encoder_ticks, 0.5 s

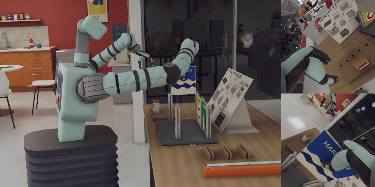R joints 99 32 -56 65 126 -81 -1, 579 50 1112, 3 10 -99, 22 97 11, 0, tips 12 33 103, 18 45 105, 3 45 105. L joints 46 84 0 108 119 -108 56, 479 371 1132, 1 0 -100, -98 20 -1, 44, tips 10 -11 104, 17 -68 106, 3 -68 105. Torso joints 225. Base. Camera -163 -1654 1413, 28 94 -20, 96 -29 -3
3178,2416,1414,2789,3487,1129,2036,0,12,33,103,18,45,105,3,45,105,2566,3002,2047,3282,3407,820,2682,44,10,-11,104,17,-68,106,3,-68,105,225,0,0,2048

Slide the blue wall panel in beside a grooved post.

3126,2413,1408,2820,3441,1172,2018,0,13,39,101,18,41,103,3,42,104,2567,3002,2047,3282,3407,820,2682,44,10,-11,104,18,-68,106,3,-68,105,225,0,0,2048
